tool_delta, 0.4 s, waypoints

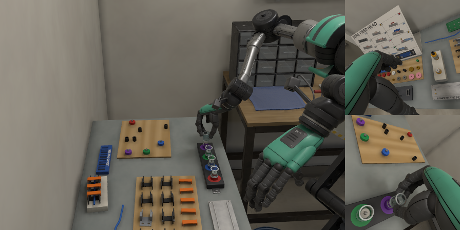R 118 752 1290, -3 100 -2, -76 -1 65, 17, tips 15 31 124, 24 64 126, 6 63 125, -10 43 56, -22 41 51. L 195 506 655, 0 100 0, 90 0 44, 96, tips 15 12 123, 21 -106 124, 4 -106 125, -13 -107 122, -28 -104 102. Base. Camera 827, 0 47 89, 100 0 0

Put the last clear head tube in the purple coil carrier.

R499500519499500500486t502513496i499493498m500495498r500500500l500500500 L500500500500500500500 B500500500
